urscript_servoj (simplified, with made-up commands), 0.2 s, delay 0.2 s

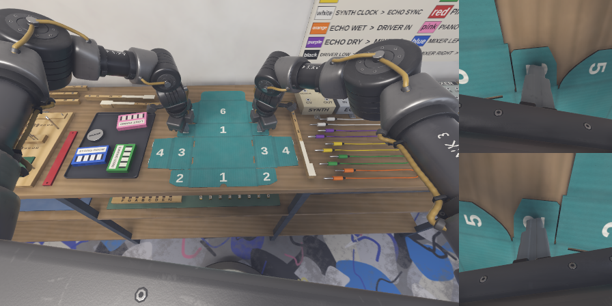R joints 90 -4 -123 56 -55 7 43, 660 -44 17, 22 3 -98, -90 -39 -21, 0. L joints 94 23 -122 83 -55 -4 54, 621 236 17, 21 3 -98, 97 -12 21, 0. Torso joints 737. Base. Head 7 55. Camera 121 9 602, 57 7 -82, 12 -99 0
right: servoj([1.5757, -0.0713, -2.1410, 0.9811, -0.9624, 0.1235, 0.7514])
right: rq_move(255)
left: servoj([1.6374, 0.4040, -2.1365, 1.4508, -0.9597, -0.0785, 0.9439])
left: rq_move(255)
set_torso([0.737])
set_base([0.000, 0.000, 0.0000])
set_head([0.1199, 0.9587])

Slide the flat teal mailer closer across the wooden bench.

right: servoj([1.5900, -0.0024, -2.0902, 1.2105, -0.9938, 0.0036, 0.8609])
left: servoj([1.6398, 0.4552, -2.1229, 1.6188, -0.9899, -0.1614, 1.0313])
left: rq_move(254)
set_base([0.000, 0.000, 0.0004])
